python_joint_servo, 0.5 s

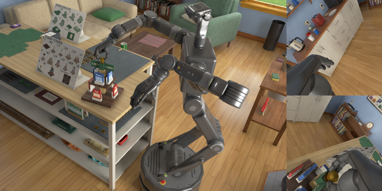R joints 104 31 -98 89 70 -70 62, 578 -112 307, 0 0 -100, 100 3 0, 23, tips 15 28 124, 24 65 126, 6 67 125, -10 41 57, -22 41 52. L joints 49 120 -21 133 94 -78 59, 277 429 415, 0 0 -100, -86 -51 0, 96, tips 15 12 123, 21 -106 124, 4 -106 125, -13 -107 122, -28 -104 102. Torso joints 356. Base. Camera 266 1402 1183, 1 -80 -60, -100 -7 7
right.servo_j([1.814, 0.542, -1.714, 1.562, 1.215, -1.213, 1.084])
right.gripper.move(0.023)
right.move_thumb(0.015, 0.028, 0.124)
right.move_index(0.024, 0.065, 0.126)
right.move_middle(0.006, 0.067, 0.125)
right.move_ring(-0.010, 0.041, 0.057)
right.move_little(-0.022, 0.041, 0.052)
left.servo_j([0.853, 2.099, -0.371, 2.314, 1.647, -1.353, 1.026])
left.gripper.move(0.096)
left.move_thumb(0.015, 0.012, 0.123)
left.move_index(0.021, -0.106, 0.124)
left.move_middle(0.004, -0.106, 0.125)
left.move_ring(-0.013, -0.107, 0.122)
left.move_little(-0.028, -0.104, 0.102)
torso.move(0.356)
base.move(0.000, 0.000, 0.000)

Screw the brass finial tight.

right.servo_j([1.817, 0.196, -1.767, 1.194, 1.263, -1.807, 1.994])
right.gripper.move(0.008)
right.move_thumb(0.016, 0.033, 0.123)
right.move_index(0.023, 0.061, 0.125)
right.move_middle(0.006, 0.064, 0.124)
right.move_ring(-0.010, 0.043, 0.056)
right.move_little(-0.021, 0.042, 0.051)
left.servo_j([0.854, 2.100, -0.371, 2.315, 1.648, -1.353, 1.026])
